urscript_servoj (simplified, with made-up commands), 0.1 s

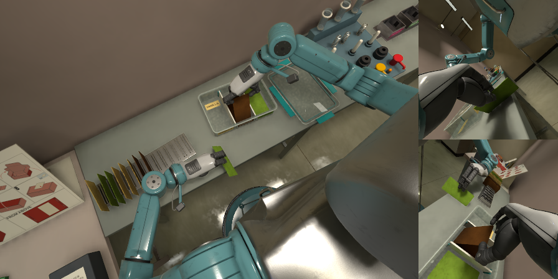R joints 51 16 -46 96 65 -85 -33, 448 -9 108, 0 -2 -100, 3 100 -2, 32, tips 16 14 109, 15 80 109, 6 44 66. L joints -3 47 -21 111 119 -54 -94, 302 131 47, 8 -64 -76, -4 76 -64, 0, tips 15 -40 124, 21 -54 125, 4 -54 125. Torso joints 310. Base. Camera 134 204 786, 32 -9 -94, -40 -91 -5
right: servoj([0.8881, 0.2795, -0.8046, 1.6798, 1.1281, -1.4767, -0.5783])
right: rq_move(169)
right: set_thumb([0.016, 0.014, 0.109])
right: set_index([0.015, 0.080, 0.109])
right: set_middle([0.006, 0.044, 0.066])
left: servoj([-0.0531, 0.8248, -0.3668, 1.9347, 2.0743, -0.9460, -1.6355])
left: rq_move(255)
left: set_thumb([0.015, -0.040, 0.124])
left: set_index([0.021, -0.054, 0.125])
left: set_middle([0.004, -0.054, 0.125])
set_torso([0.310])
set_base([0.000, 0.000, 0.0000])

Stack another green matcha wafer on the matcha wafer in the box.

right: servoj([0.9253, 0.2479, -0.8016, 1.5347, 1.1439, -1.4458, -0.6719])
right: rq_move(209)
right: set_thumb([0.016, 0.018, 0.108])
right: set_index([0.016, 0.077, 0.109])
left: servoj([-0.0505, 0.8253, -0.3676, 1.9308, 2.0772, -0.9513, -1.6347])
left: rq_move(254)
left: set_thumb([0.015, -0.044, 0.122])
left: set_index([0.021, -0.052, 0.124])
left: set_middle([0.004, -0.052, 0.125])
